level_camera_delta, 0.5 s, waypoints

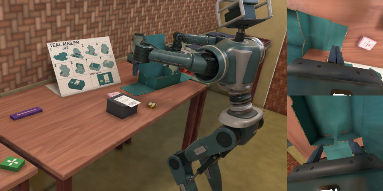R 268 636 1925, -2 100 -3, -74 0 68, 82. L 14 612 1664, -1 100 0, -70 0 -71, 1. Base. Camera 723, 4 41 91, 99 -10 0

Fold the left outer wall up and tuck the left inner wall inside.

R502520501498501497501 L443585460498500499501
